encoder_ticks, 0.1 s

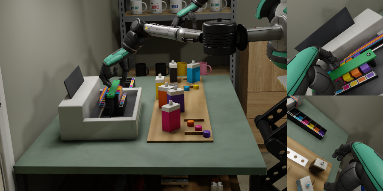R joints 58 110 -40 118 96 -58 17, 430 -432 244, -1 0 -100, 100 0 -1, 63, tips 15 8 124, 23 86 126, 6 86 125, -10 40 66, -22 39 59. L joints 97 22 -89 70 59 -67 59, 682 62 145, 0 -4 -100, -100 -7 0, 31, tips 15 -24 125, 24 -70 126, 7 -69 125, -10 -42 60, -22 -40 55. Torso joints 225. Base. Camera 433 1466 528, 10 -95 -29, -99 -9 -4
2709,3300,1590,3395,3146,1384,2244,63,15,8,124,23,86,126,6,86,125,-10,40,66,-22,39,59,3157,2295,1037,2843,2721,1285,2716,31,15,-24,125,24,-70,126,7,-69,125,-10,-42,60,-22,-40,55,225,0,0,2048

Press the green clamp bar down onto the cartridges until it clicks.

2709,3299,1590,3394,3145,1383,2244,63,15,8,124,24,86,126,6,86,125,-10,41,66,-21,39,59,3152,2320,1035,2899,2707,1272,2746,30,15,-24,125,24,-69,125,7,-69,125,-10,-40,64,-21,-39,58,225,0,0,2048
